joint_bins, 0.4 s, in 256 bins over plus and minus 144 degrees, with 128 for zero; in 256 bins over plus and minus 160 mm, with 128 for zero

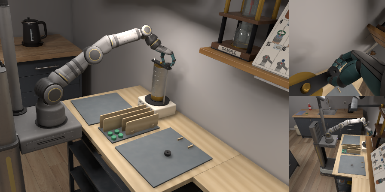R joints -9 52 -26 29 -13 67 64, 694 -73 1173, 27 -3 -96, 49 -86 17, 26, tips 12 19 104, 20 57 105, 6 58 105. Torso joints 579. Base. Camera -255 -1155 1663, 54 72 -44, 82 -56 8

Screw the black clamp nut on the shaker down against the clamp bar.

127 126 128 132 127 125 127 80 127 120 130 128 132 129 128 133 129 128 128 128 128
